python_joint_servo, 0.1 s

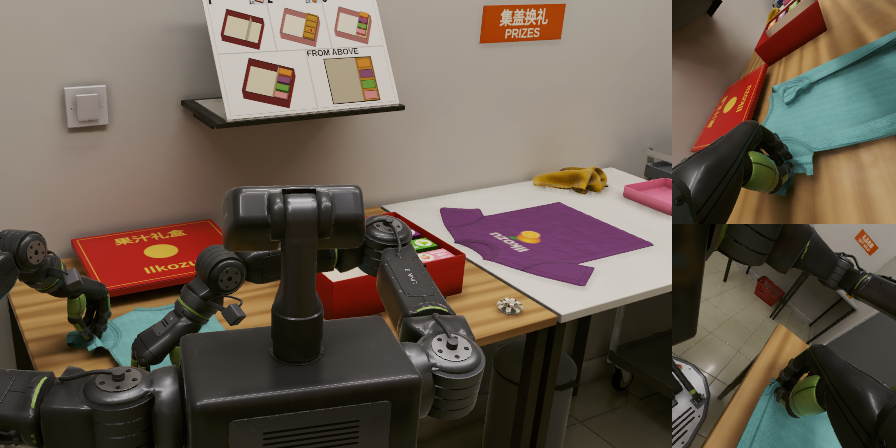R joints 101 5 -86 110 101 -52 2, 250 165 16, -1 2 -100, -25 97 2, 0, tips 16 42 122, 21 56 125, 4 56 124, -12 52 122, -28 54 109. L joints 89 73 -73 109 103 -69 -13, 451 277 26, 1 -1 -100, -66 76 -1, 0, tips 17 -44 121, 21 -58 125, 4 -57 124, -12 -55 121, -27 -56 110. Torso joints 241. Base. Camera -805 195 731, 89 -26 -37, -26 -96 4
right.servo_j([1.762, 0.083, -1.504, 1.920, 1.764, -0.913, 0.031])
right.gripper.move(0.000)
right.move_thumb(0.016, 0.042, 0.122)
right.move_index(0.021, 0.056, 0.125)
right.move_middle(0.004, 0.056, 0.124)
right.move_ring(-0.012, 0.052, 0.122)
right.move_little(-0.028, 0.054, 0.109)
left.servo_j([1.546, 1.269, -1.266, 1.898, 1.793, -1.197, -0.226])
left.gripper.move(0.000)
left.move_thumb(0.017, -0.044, 0.121)
left.move_index(0.021, -0.058, 0.125)
left.move_middle(0.004, -0.057, 0.124)
left.move_ring(-0.012, -0.055, 0.121)
left.move_little(-0.027, -0.056, 0.110)
torso.move(0.241)
base.move(0.000, 0.000, 0.000)

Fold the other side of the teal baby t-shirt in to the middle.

right.servo_j([1.750, 0.105, -1.493, 1.934, 1.766, -0.903, 0.024])
right.move_thumb(0.016, 0.052, 0.118)
right.move_index(0.020, 0.046, 0.122)
right.move_middle(0.004, 0.053, 0.123)
right.move_ring(-0.012, 0.051, 0.122)
right.move_little(-0.028, 0.053, 0.109)
left.servo_j([1.579, 1.218, -1.256, 1.866, 1.796, -1.270, -0.231])
left.move_thumb(0.016, -0.052, 0.118)
left.move_index(0.021, -0.052, 0.122)
left.move_middle(0.004, -0.055, 0.123)
